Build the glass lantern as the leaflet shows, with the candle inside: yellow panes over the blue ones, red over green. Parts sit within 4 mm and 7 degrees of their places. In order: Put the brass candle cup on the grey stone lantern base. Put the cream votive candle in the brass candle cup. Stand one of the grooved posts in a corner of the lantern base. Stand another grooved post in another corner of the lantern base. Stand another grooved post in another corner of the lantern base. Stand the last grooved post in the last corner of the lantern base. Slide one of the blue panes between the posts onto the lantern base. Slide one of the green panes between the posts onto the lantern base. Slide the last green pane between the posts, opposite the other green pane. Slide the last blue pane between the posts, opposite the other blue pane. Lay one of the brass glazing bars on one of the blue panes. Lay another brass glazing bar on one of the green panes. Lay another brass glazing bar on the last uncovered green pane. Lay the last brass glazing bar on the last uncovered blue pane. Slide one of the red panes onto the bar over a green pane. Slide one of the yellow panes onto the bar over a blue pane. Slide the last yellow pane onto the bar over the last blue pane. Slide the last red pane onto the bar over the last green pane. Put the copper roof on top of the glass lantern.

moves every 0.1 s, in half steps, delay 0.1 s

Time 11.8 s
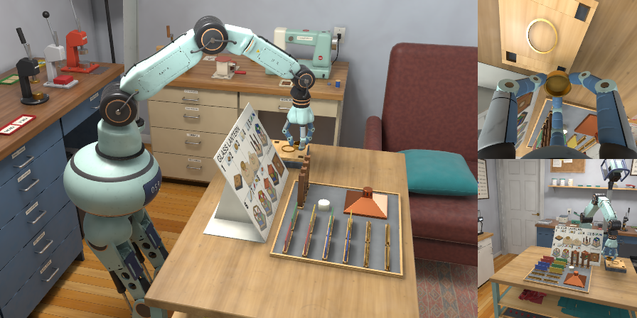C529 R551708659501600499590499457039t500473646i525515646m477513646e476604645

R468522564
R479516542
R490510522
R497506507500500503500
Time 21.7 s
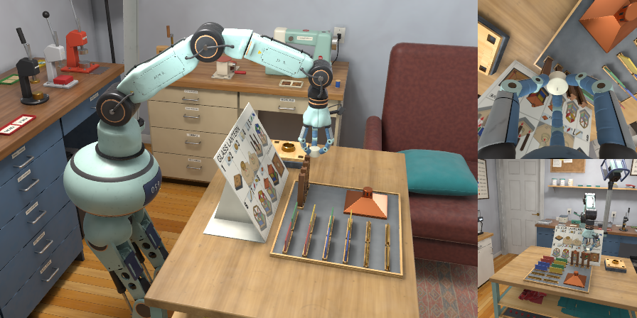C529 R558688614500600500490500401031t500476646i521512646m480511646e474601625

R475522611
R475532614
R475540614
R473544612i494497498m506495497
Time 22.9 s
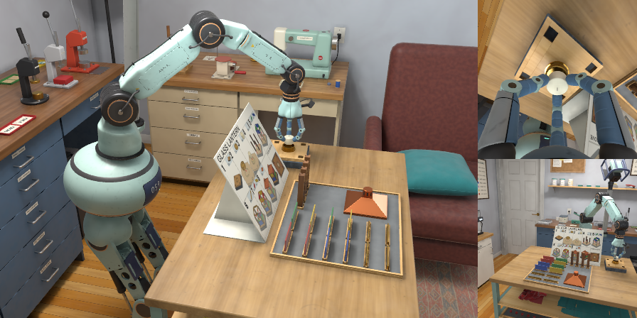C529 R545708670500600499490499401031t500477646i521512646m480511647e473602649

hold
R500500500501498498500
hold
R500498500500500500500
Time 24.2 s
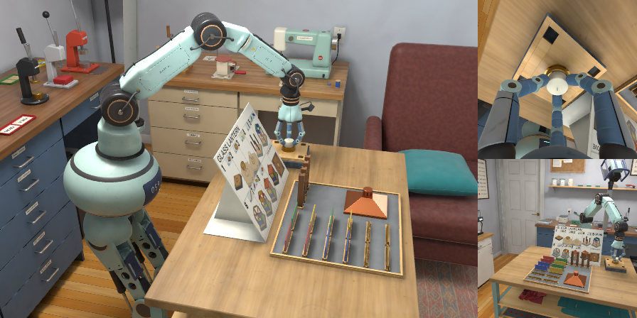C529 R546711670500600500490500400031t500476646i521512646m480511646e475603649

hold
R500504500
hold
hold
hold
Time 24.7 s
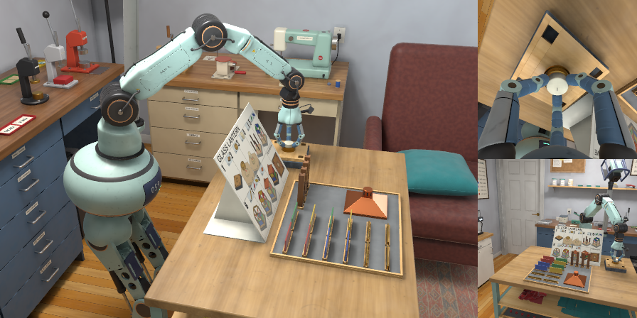C529 R546713670500600500490500400031t500476646i521512646m480511646e475604650

Rt500502499i498498499m503498499
Rt500499500i499500500m501500500
Rt500498500i502501500m498501500
Rt500496500i504502500m496502500
Rt500494500i506503500m494504500
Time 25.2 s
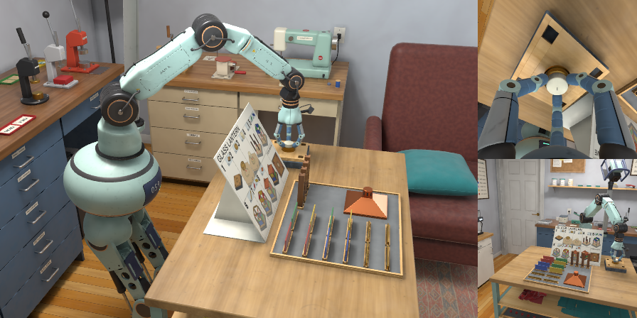C529 R546713670500600500490500400035t500474646i522513646m478512647e475604650

Ri504503500
Rm497502500
hold
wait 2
R500488500
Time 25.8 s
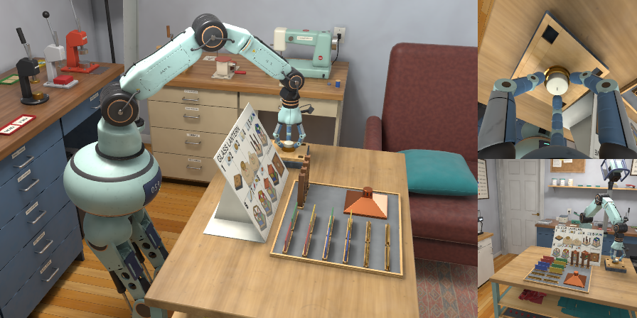C529 R546713670500600500490500400046t500469646i526516646m473515647e475604650

R501476498
R502460491
R503450477500502500500
R509454451500506500500
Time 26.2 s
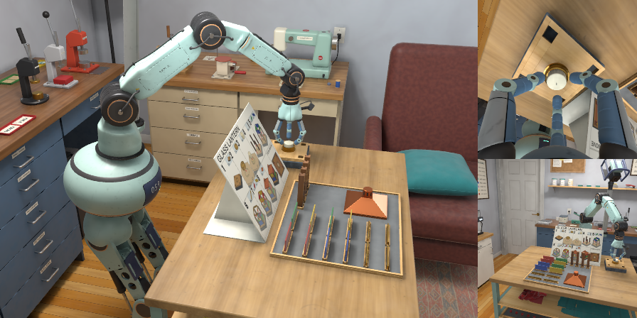C529 R546706668501600500490500400046t500469646i526516646m473515647e473600648

R514464426499508502500
R518468404499508502500
R521466388500510500500
R523464380500512500500
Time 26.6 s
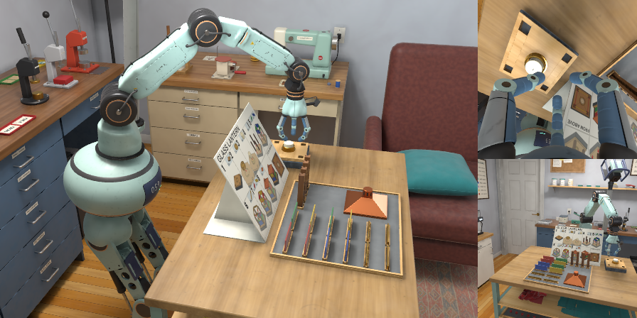C529 R549698651500600500484500401046t500469646i526516646m473515647e472597638

R520466383500510500500
R518472389499510502500
R518476399499510502500
R516486420500508500500
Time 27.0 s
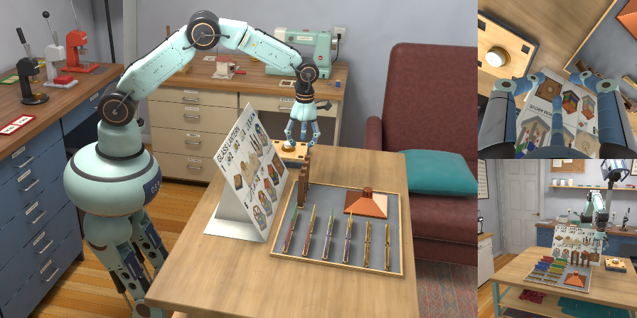C529 R553691626500600500476500403046t500469646i526516646m473515647e473599628

R511494442
R506500467497502500500
R503502487497502500500
R500504497
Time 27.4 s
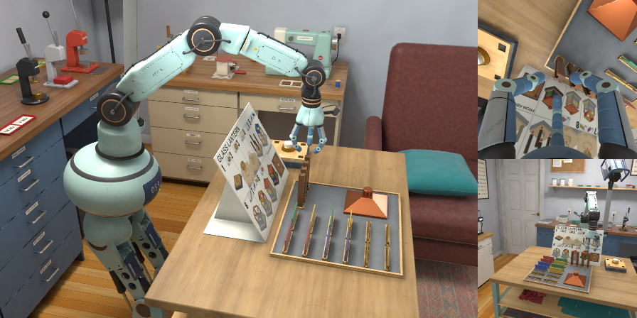C529 R555690615500600500473500404046t500469646i526516646m473515647e474600624

hold
R500500500
hold
hold
R500512500t500505500i497498500m504498500
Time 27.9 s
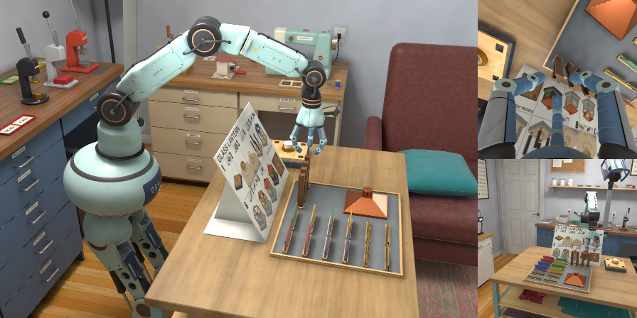C529 R555690615500600500473500404046t500469646i526516646m473515647e474600624

R500526500501498498500
R500546500i497498500m504498500
R500560500t500503500i497498500m503498500
R500568500t500502499i497498499m503498499
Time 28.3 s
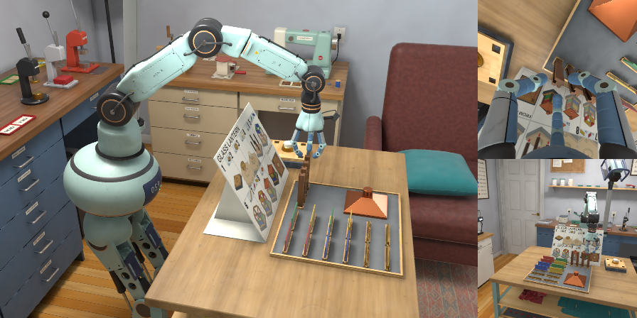C529 R555698615500600500474500403037t500474646i524514646m477513647e476603624

R500566500t500506498i493496498m508496497
R500550500t500501500i499499500m502499500
R498532499t500503499i496498499m504497498
R498518499t500499501i501500501m499500501
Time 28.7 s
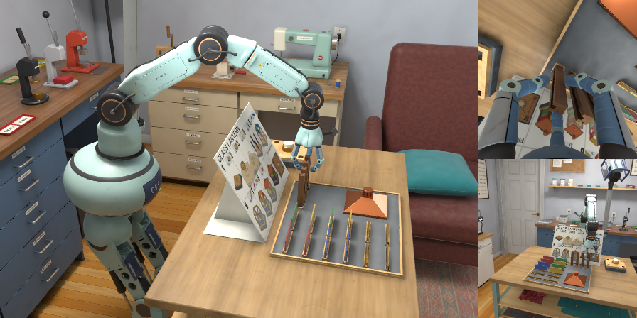C529 R555710615500600500474500403028t500477646i519511645m482511645e479608623

Rt500498501i502501501m497501501
Rt500498501
hold
Rt500504500i497498500m503498500
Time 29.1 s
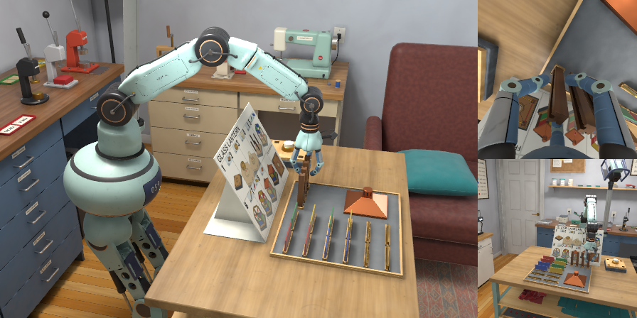C529 R555711615500600500474500403031t500476646i521512646m480511646e479608623

Rm504498500
Rt500504500i496498500
Rt500504500i496498500m504498500
Rt500504500
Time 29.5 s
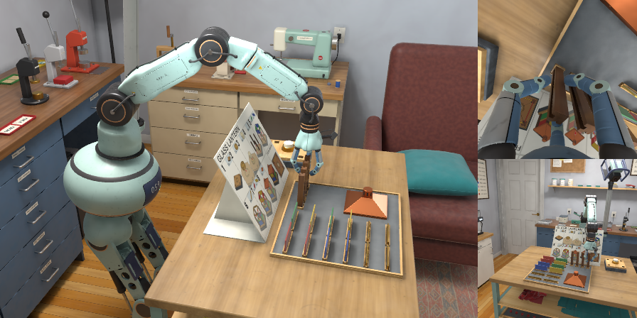C529 R555711615500600500474500403024t500480646i518510646m483510646e479608623

Rt500502499i498499499m503499499
Rt500504498i494496497m507497497
Rt500507496i489494494m511494494
Rt500508496i487493493m513493493
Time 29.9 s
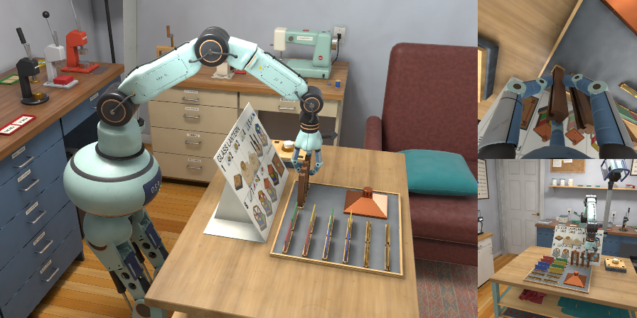C529 R555711615500600500474500403018t500484645i516508646m485508646e479608623

hold
R500498500i489495494
R500490500m512495494
R500480503
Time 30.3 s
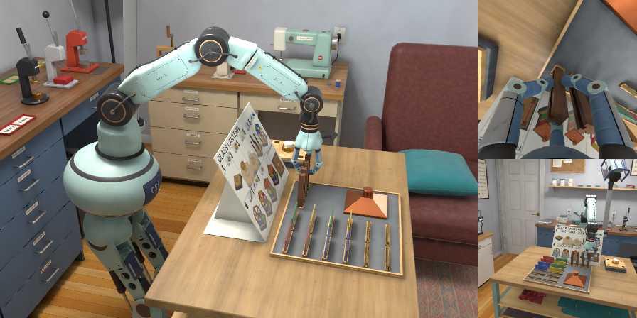C529 R555711615500600500474500403015t500485644i515507645m486507645e479607623

R501468508500496500500
R500462516500488500500
R503468531500476500500
R504476549500464500500
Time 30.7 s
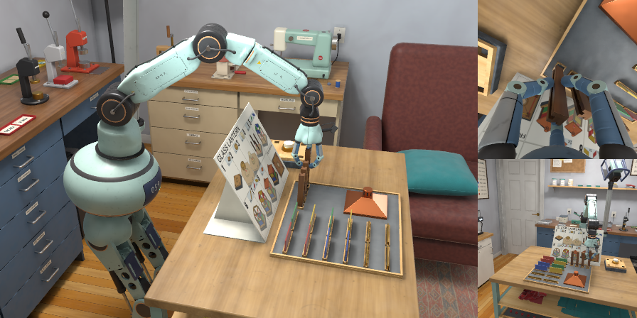C529 R555704617501600500480500402015t500486644i515507645m486507645e477604625

R507478568499454502500
R507476580499444502500i488496495m512496494
R508480586500440500500
R506484587500438500500
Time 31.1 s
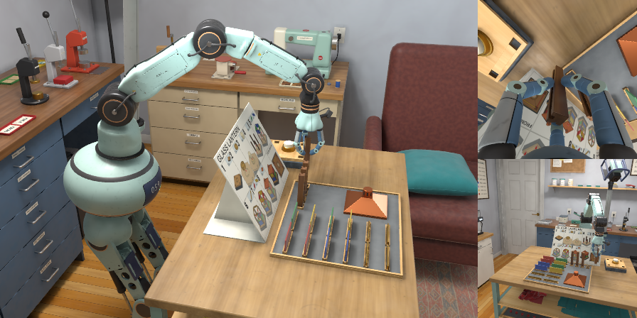C529 R557699633500600500518500402015t500486644i515507645m486507645e477603633

R508490586502438501500
R509496587502436501500
R508500589501436498500
R507500590501436498500
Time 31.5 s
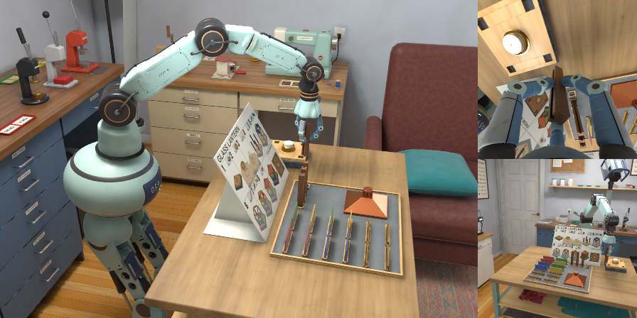C529 R559697652500600500561500421015t500486644i515507645m486507645e478606642

R507500590500436500500
R509500584500440500500
R508500576500446500500
R504502562500456500500t500505498i487497494
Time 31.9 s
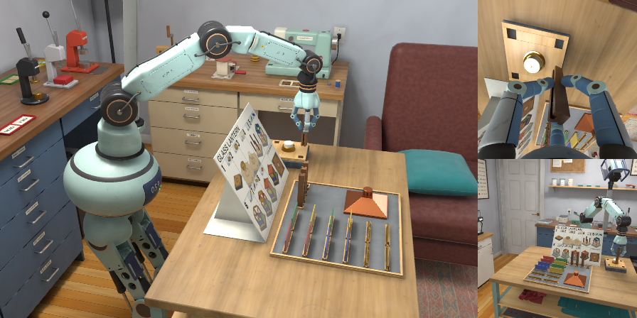C529 R560697671500600499590500457015t500486644i515507645m486507645e480612651

R502512545502466501500
R505518529503478500500
R501518514501490498500m513496494
R500508503
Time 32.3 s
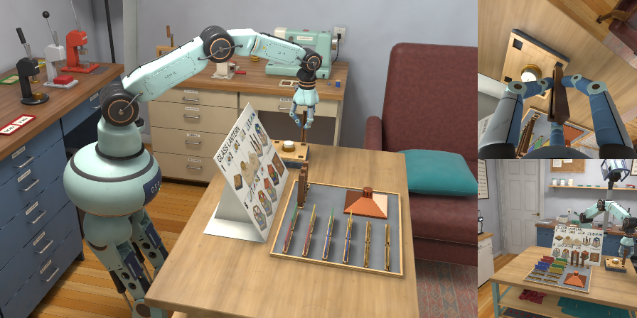C529 R561700680500600500598500478015t500486644i515508645m486507645e481615655

R500504500
hold
hold
hold
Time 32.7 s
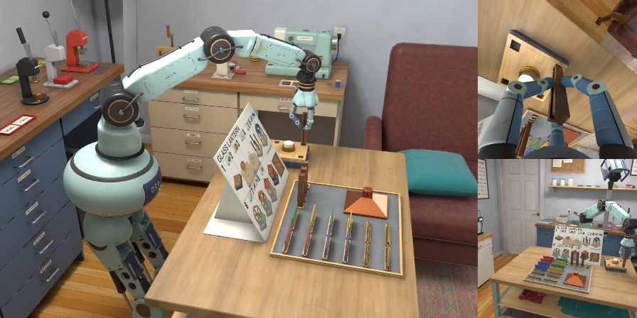C529 R561701680500600500598500478015t500486644i515508645m486507645e481616655

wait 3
R500506500499502502500
R501512498i487497494
R501516498500502500500t500504498
R500516500
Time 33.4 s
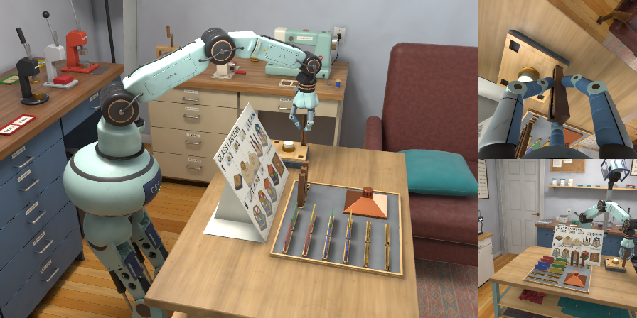C529 R561703680500600500597500477015t500486644i515508645m486507645e481617655

R500516500m514496493
R500516500
R500510500
hold
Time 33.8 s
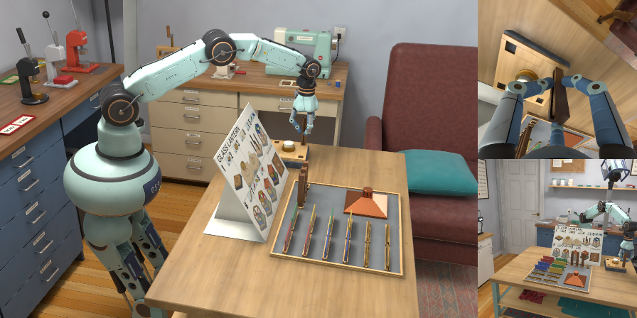C529 R561706680500600500597500477015t500486644i515508645m486508645e482618655

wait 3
Rt500502499i493498497m507498497
Rt500499500i499500500m501500500
Rt500498500i502501500m498501500
Rt500496500i503502500m497502500
Rt500496500i503502500m497502500
hold
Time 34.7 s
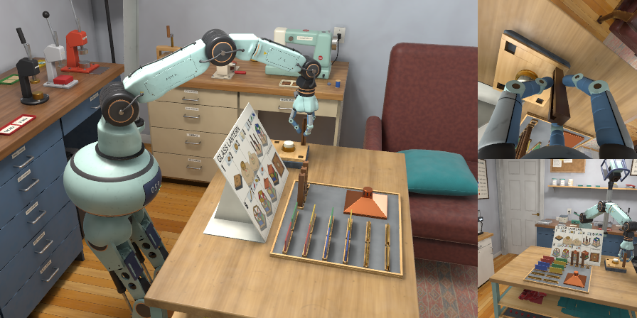C529 R561706680500600500597500477022t500482644i518509645m483509646e482618655

Rt500497501m497502500
Rt500496501i502502500m498502500
Rt500496502i502502501m498502501
hold
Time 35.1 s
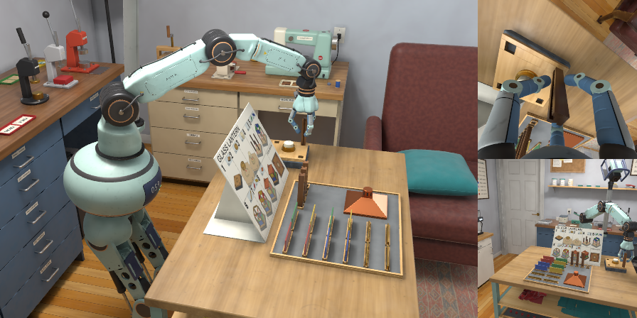C529 R561706680500600500597500477029t500478645i520511646m480511646e482618655

Rt500498501m499501501
hold
hold
R500488500
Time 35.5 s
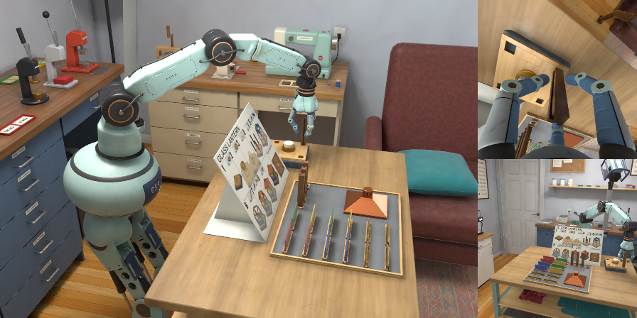C529 R561706680500600500597500477032t500476646i521512647m479512647e482618655

R500472500
R502448501
R500428500
R500424500
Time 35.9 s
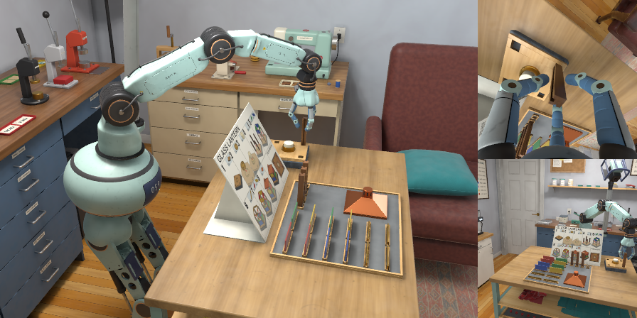C529 R561696680500600500597500477032t500476647i521512647m479512647e480614655

R500432497500502500500
R499456494500504500500
R499478486500510500500
R496492466499520502500
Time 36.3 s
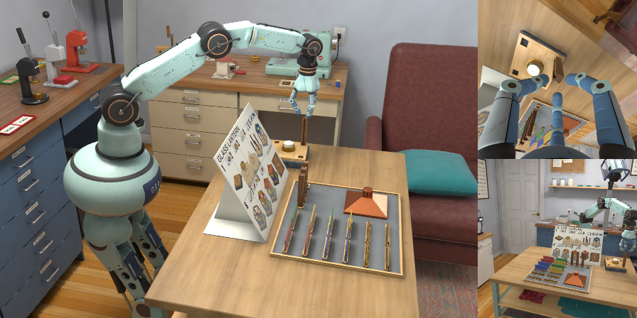C529 R561685678500600500596500473032t500476647i521512647m479512647e478610654

R495498449499530502500
R494500444500534500500
R494502444500534500500
R493502432500542500500
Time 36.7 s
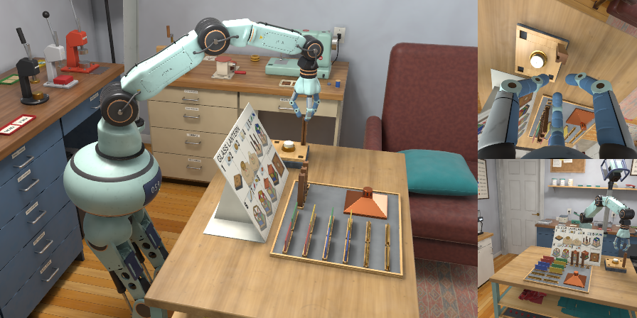C529 R560685667500600500587500451032t500476647i521512647m479512647e477606648

R491506416500552500500
R488506403500558500500
R489506393500564500500
R487506392500566500500
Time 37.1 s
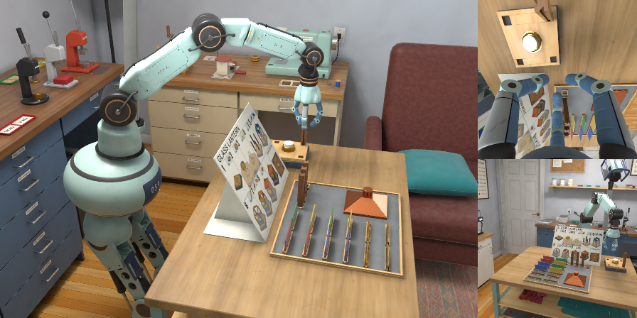C529 R557686647500600500559500419032t500476647i521512647m479512647e474601638

R486506391500568500500
R489506390500568500500
R489506390499566502500
R489508396499562502500
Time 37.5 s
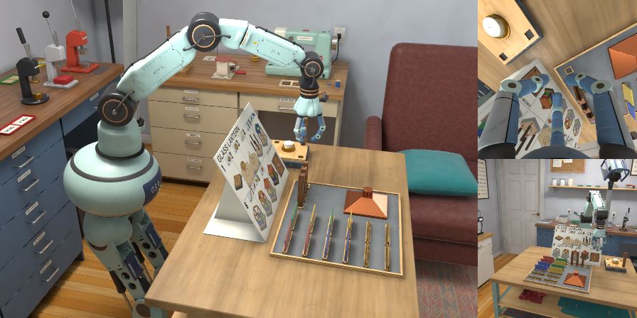C529 R554688623500600500512500401032t500476647i521512647m479512647e472598627

R490506407498558499500
R492506427498546499500
R493506448500532500500
R495508471499518502500
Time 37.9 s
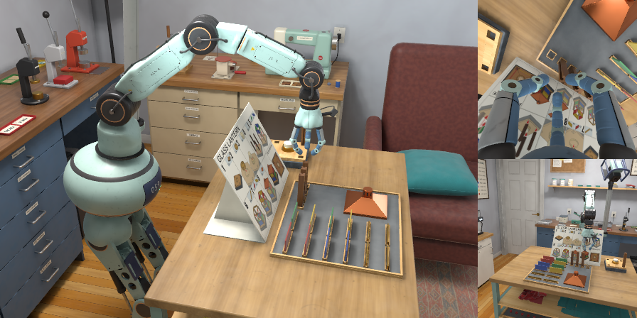C529 R553689606500600501477501403032t500476647i521512647m479512647e472599620

R499506486499508502500
hold
hold
hold
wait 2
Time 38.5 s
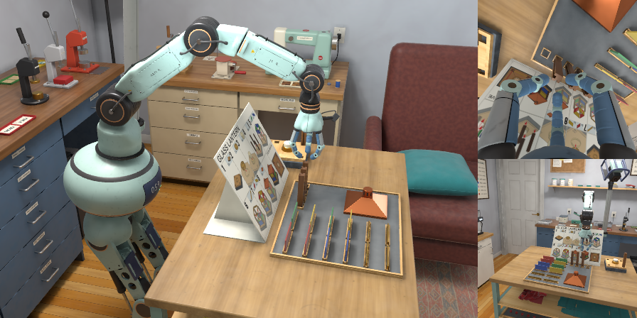C529 R552690605500600500474500404032t500476647i521512647m479512647e472599619

R499512502
R499526502500500497500
R499546502
R500562500
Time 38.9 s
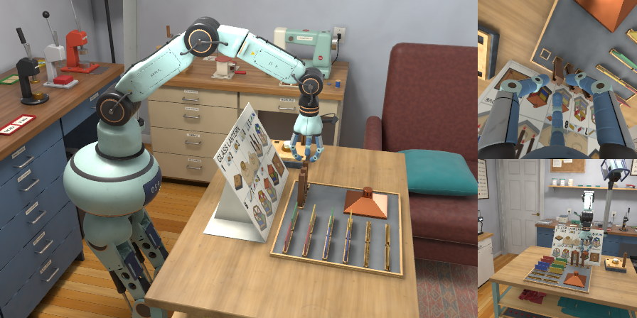C529 R552696605501600500474500404032t500476647i521512647m479512647e473600619

R500570500
R500566500
R500550500
R500532500
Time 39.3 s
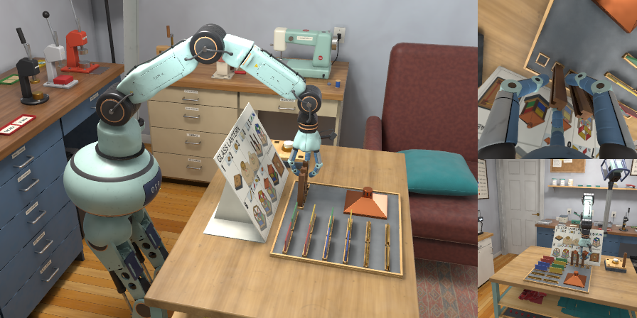C529 R552709605501600500474500404032t500476647i521512647m479512647e477606619

R500516500
R500506500
hold
hold
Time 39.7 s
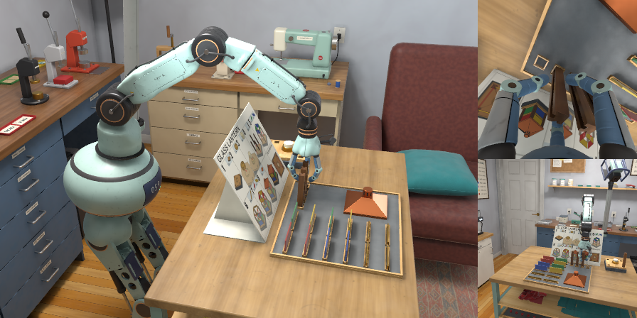C529 R552711605501600500474500404032t500476647i521512647m479512647e477606618

Rt500505500i496498500m505497500
hold
Rt500505500i496498500
hold
Rt500504499i495497498m505497498
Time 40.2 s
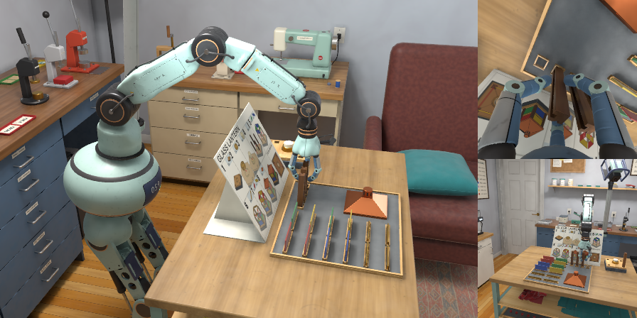C529 R552711605501600500474500404022t500481646i517510647m484509647e477606618

Rt500507497i491494495m510494495
Rt500510495i486492492m514492492
Ri487494493
R500498500
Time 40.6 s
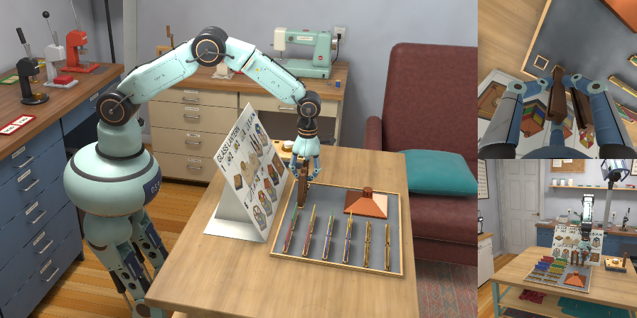C529 R552711605501600500474500404015t500485645i515507645m486507645e477606618

R500490500t500506497
R500480500
R501470508
R502466520m513495494
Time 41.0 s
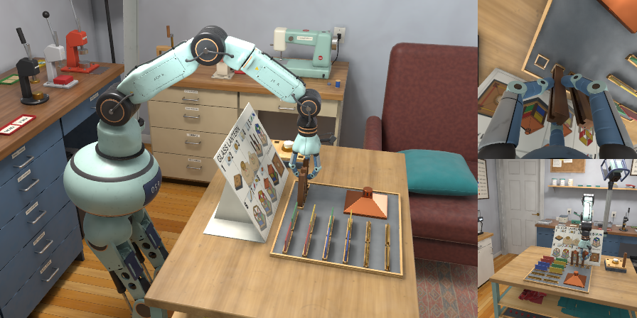C529 R552708605501600500474500404015t500486644i515507645m486506645e476605619

R502468542
R504474568500498503500
R507476593500496503500
R509478610
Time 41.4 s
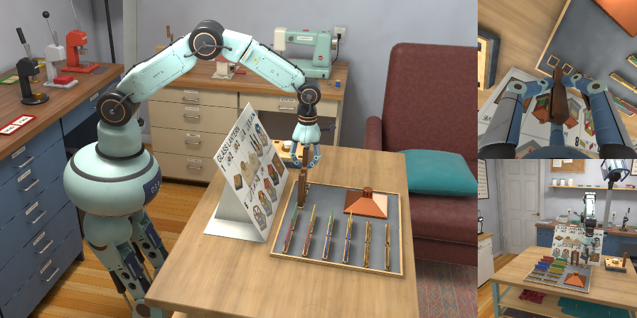C529 R553702616500600500474500403015t500486644i515507645m486506645e475602626

R508480617500496500500
R508482614
R507488603
R505496589502498501500m513496494
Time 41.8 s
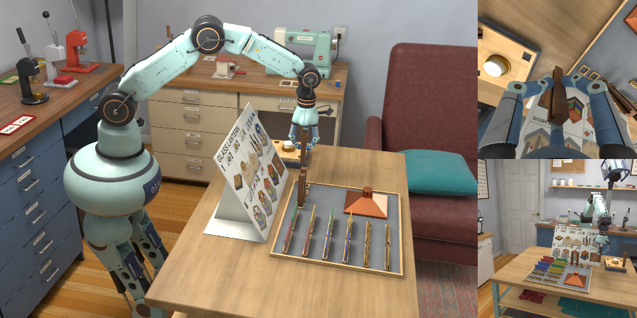C529 R555698641500600499477499403015t500486644i515507645m486506645e475602637

R503498567
R503502544i487496494
R502510523
R500518510501498498500
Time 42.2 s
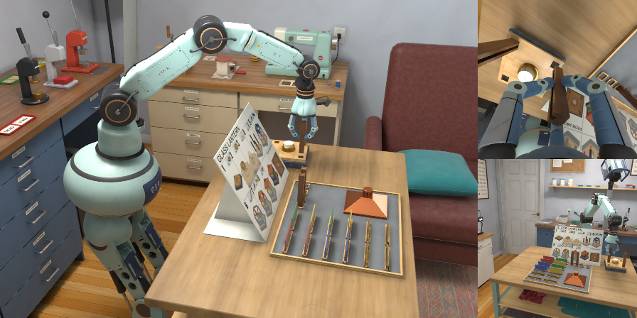C529 R556698654499600500478500403015t500486644i515507645m486507645e476604642

R500518503
R500510500
R500504500
hold
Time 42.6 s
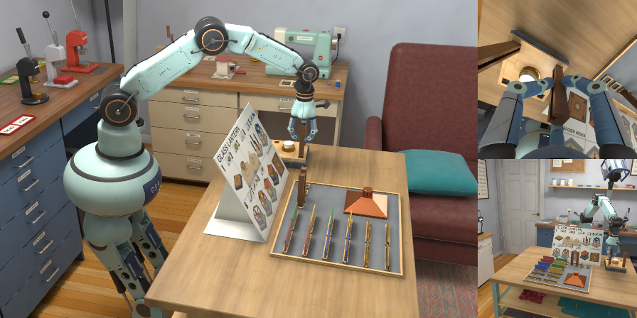C529 R556701655500600500478500402015t500486644i515507645m486507646e477604642

Rt500505498m514497493
hold
hold
Ri486497494
hold
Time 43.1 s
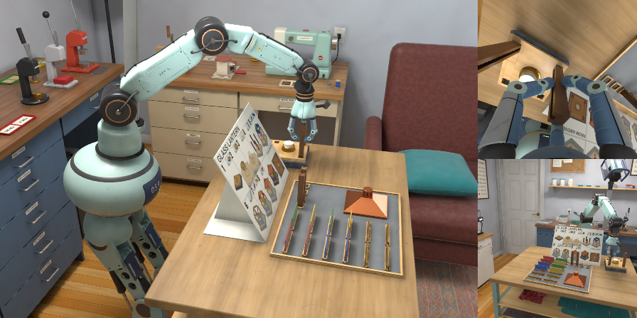C529 R556701655500600500478500402015t500486644i515507645m486507645e477604642

hold
R498506499500504500500m514496493
R497514497499508502500
R500516497
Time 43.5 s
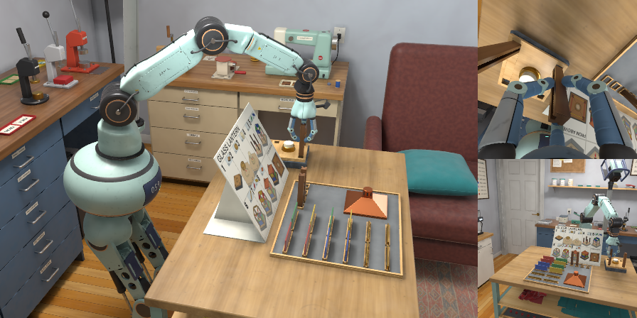C529 R555702655500600500476500403015t500486644i515508645m486507646e477605642

R501516498
R500518500t500504498
R500518500
Ri485496493
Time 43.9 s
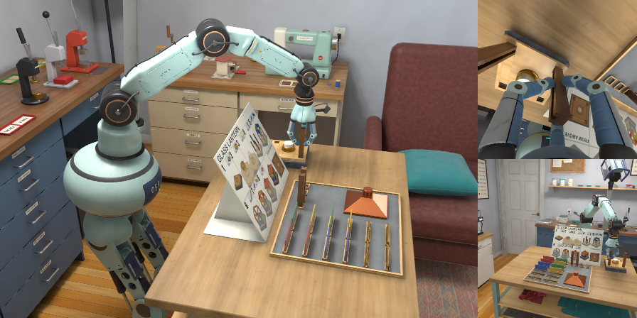C529 R555706654499600500475500403015t500486644i515508645m486507646e478607642

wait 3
R500502500
hold
hold
Rt500502499i492498497m508498497
Rt500499500i499500500m501500500
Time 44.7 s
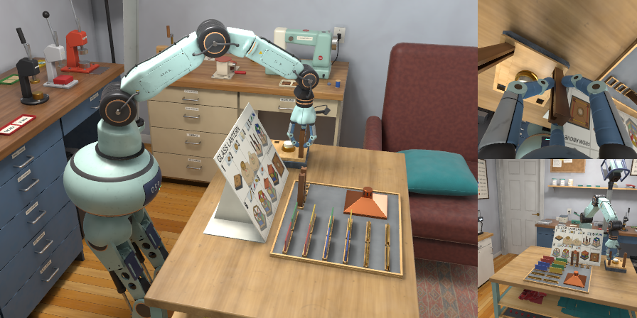C529 R555706654499600500475499403016t500486644i515508645m486507646e478607642

Rt500498500i502501500m498501500
Rt500496500i504502500m497502500
Rt500496500i504503500m497502500
Ri503502500
Rt500496501m497502500
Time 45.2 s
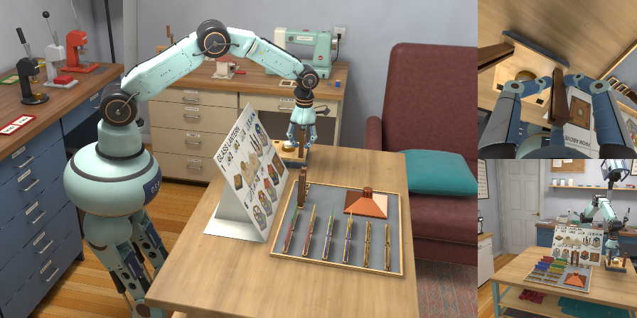C529 R555706654499600500475499403024t500482645i519510646m482509646e478607642

Rt500496501i501501500m497502500
Rt500496502i501501501
Rt500497501
Rt500498501i501501501m499501501
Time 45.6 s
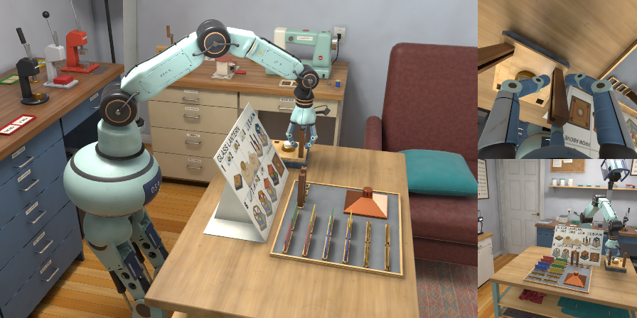C529 R555706654499600500475499403030t500477646i521511646m480511646e478607642

hold
hold
R500490500
R500476500
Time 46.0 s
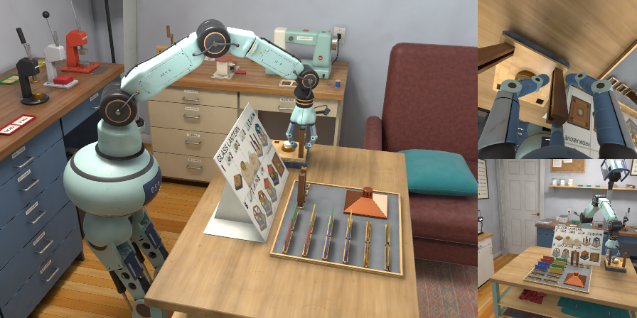C529 R556706654499600500475499403032t500476647i521512647m479512647e478607642

R500452500
R500434500
R500424500
R498430499
